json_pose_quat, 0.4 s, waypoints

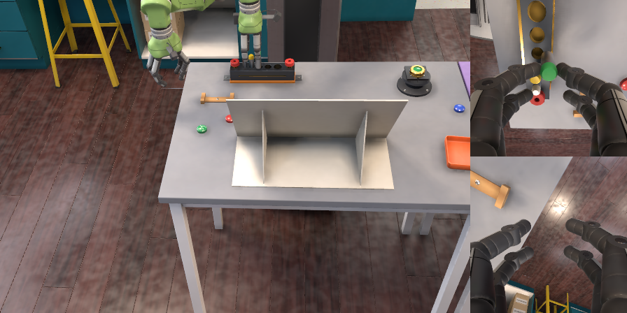R 536 -312 960, 0 0 -100, 65 -76 0, 39, tips 18 -27 147, 18 27 147, -18 27 147, -18 -27 146. L 400 -90 974, 0 0 -100, 99 15 0, 14, tips 18 15 147, 18 -16 146, -18 -27 147, -18 27 147. Base. Camera 1777 244 1961, -67 -20 -71, -23 97 -6
{"right": {"position": [0.536, -0.312, 0.960], "rotation": [0.003, -0.938, -0.345, 0.000], "gripper": 0.039, "thumb": [0.018, -0.027, 0.147], "index": [0.018, 0.027, 0.147], "middle": [-0.018, 0.027, 0.147], "ring": [-0.018, -0.027, 0.146]}, "left": {"position": [0.400, -0.090, 0.974], "rotation": [0.000, -0.651, -0.759, -0.003], "gripper": 0.014, "thumb": [0.018, 0.015, 0.147], "index": [0.018, -0.016, 0.146], "middle": [-0.018, -0.027, 0.147], "ring": [-0.018, 0.027, 0.147]}, "base": [0.000, 0.000, 0.000]}

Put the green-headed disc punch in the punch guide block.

{"right": {"position": [0.536, -0.311, 0.960], "gripper": 0.038, "thumb": [0.018, -0.028, 0.147], "middle": [-0.018, 0.026, 0.147]}, "left": {"position": [0.382, -0.092, 0.969], "rotation": [0.001, -0.651, -0.759, -0.001], "gripper": 0.000, "thumb": [0.018, 0.008, 0.144], "index": [0.018, -0.006, 0.143]}}
